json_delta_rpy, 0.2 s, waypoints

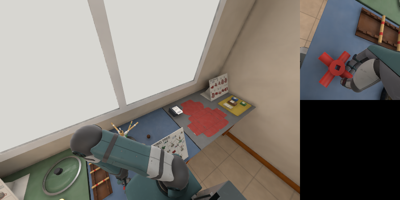R 208 194 52, -20 -50 -84, 35 77 -54, 15, tips 15 32 124, 24 62 126, 6 61 125. Base. Camera 13 133 966, 65 -35 -67, -48 -88 0

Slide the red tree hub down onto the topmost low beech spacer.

{"arm": {"position": {"x": 0.1, "y": 0.2, "z": 1.8}, "rotation": {"roll": -0.1, "pitch": 0.1, "yaw": 0.0}, "grip": 0.01, "thumb": {"thumb_x": 1.1, "thumb_y": 13.7, "thumb_z": -4.3}, "index": {"index_x": -1.1, "index_y": -8.0, "index_z": -2.4}, "middle": {"middle_x": -0.1, "middle_y": -7.3, "middle_z": -2.8}}, "base": {"forward": -0.1, "left": 0.0, "turn_left": 0.0}}
